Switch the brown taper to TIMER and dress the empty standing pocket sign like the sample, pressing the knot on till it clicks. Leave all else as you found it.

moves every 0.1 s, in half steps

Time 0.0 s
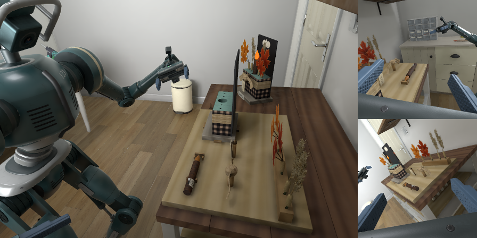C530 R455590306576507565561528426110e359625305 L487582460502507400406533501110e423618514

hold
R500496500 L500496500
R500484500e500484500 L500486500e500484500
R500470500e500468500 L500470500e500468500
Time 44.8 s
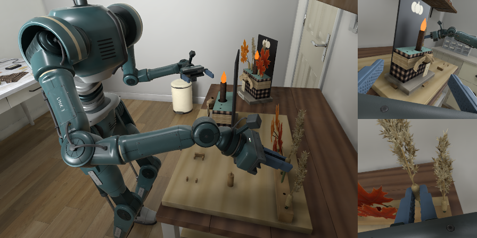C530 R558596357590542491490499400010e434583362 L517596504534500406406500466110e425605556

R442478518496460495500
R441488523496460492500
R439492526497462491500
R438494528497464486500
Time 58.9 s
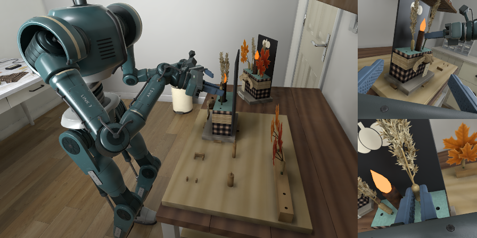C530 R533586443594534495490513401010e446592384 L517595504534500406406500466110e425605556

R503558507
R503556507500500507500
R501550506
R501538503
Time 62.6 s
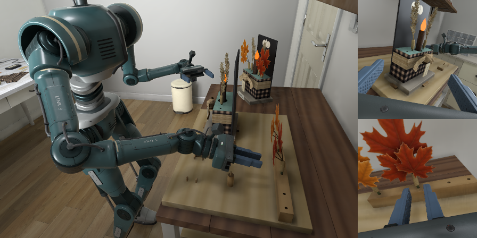C530 R551611377595523481480500402022e430583360 L517596504534500406406500466110e425605556

R519510496
hold
hold
hold
hold
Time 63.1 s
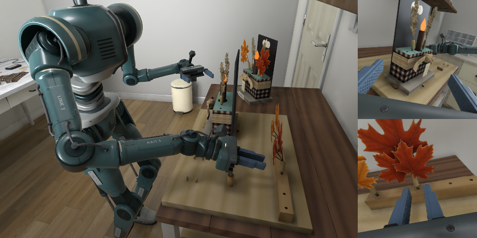C530 R553612377595523481480500402022e432584361 L517596504534500406406500466110e425605556

R513506502
R526510501
R538514502
R541514497
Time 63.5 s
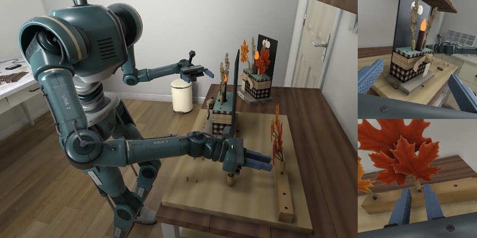C530 R559614377595523481480500402022e435585364 L517596504534500406406500466110e425605556

R541512494
R537508492
R531508494
R527508496
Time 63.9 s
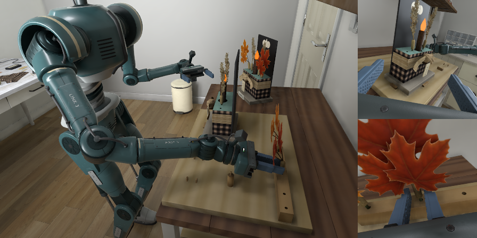C530 R566616375595523481480500402022e442585369 L517596504534500406406500466110e425605556

R514506497
R506502499
hold
R500498500500502500486
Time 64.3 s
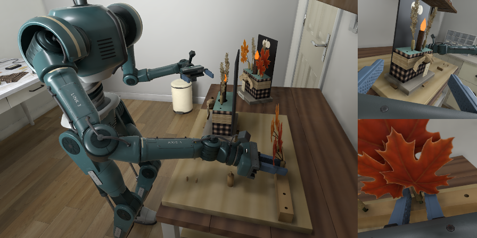C530 R568616375595523480480500402022e444585371 L517596504534500406406500466110e425605556

hold
hold
hold
hold
hold
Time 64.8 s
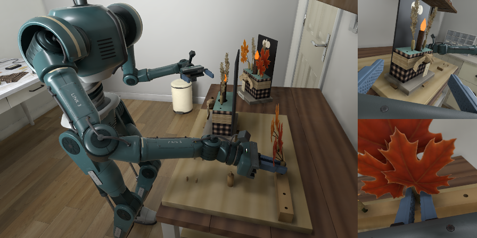C530 R568616375595523480479499402011e444585371 L517596504534500406406500466110e425605556

R501484503500498500497
R501464503
R501436503
R496420502
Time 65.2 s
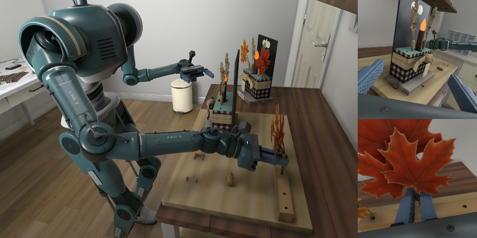C530 R568607375595523480480499402010e444581367 L517596504534500406406500466110e425605556

R473418508501502498500
R444430515
R423448527502502501500
R416458537503502499500
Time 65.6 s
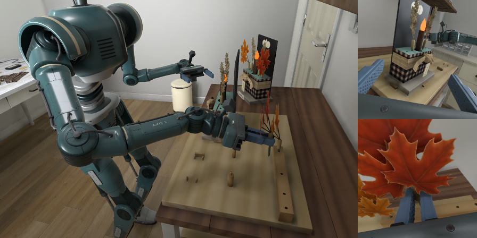C530 R555593380595523479478500402010e437576358 L517596504534500406406500466110e425605556

R421468552
R428472567504500498500
R434476579506500499500
R441478583507500497500
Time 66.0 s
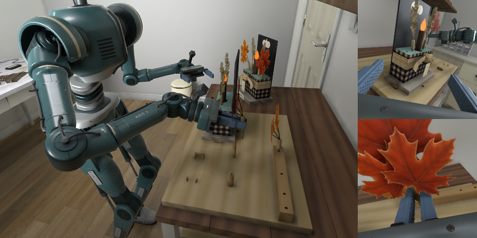C530 R540588394595523480478504402010e431577355 L517596504534500406406500466110e425605556

R444478585507498497500
R446480586508496498500
R446480589511496498500
R452482591515494496500
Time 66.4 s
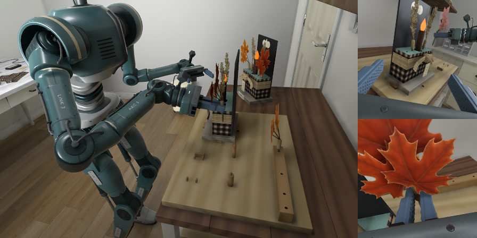C530 R528583413596522484481511402010e432582360 L517596504534500406406500466110e425605556

R468484582522490493500
R485490572527488492500
R510494560527490492500
R529498554523492494500
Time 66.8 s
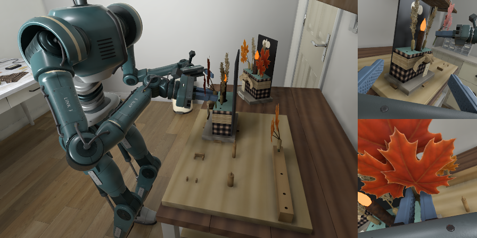C530 R527581427598519495489530405010e434588367 L517596504534500406406500466110e425605556

R532506539514494497500
R523512523
R512510511
R505504503
